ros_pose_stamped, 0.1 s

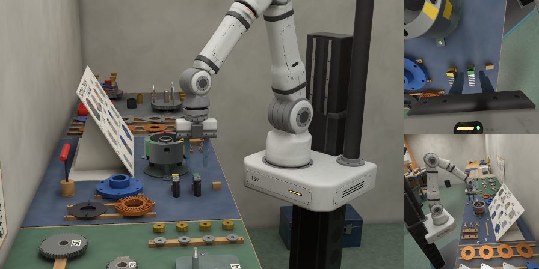R 443 -34 79, 6 8 -99, -78 63 1, 36. Base. Camera 1477 1013 611, -68 -67 -29, -71 71 1
pose: {position: {x: 0.4432, y: -0.0339, z: 0.0786}, orientation: {x: -0.429, y: 0.902, z: 0.025, w: 0.045}}
gripper: {position: 0.0358}
base: {forward: 0.0000, left: 0.0000, turn_left: 0.000}

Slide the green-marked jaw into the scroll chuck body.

pose: {position: {x: 0.4433, y: -0.0339, z: 0.0724}, orientation: {x: -0.429, y: 0.902, z: 0.025, w: 0.045}}
gripper: {position: 0.0298}
base: {forward: 0.0003, left: 0.0000, turn_left: 0.000}
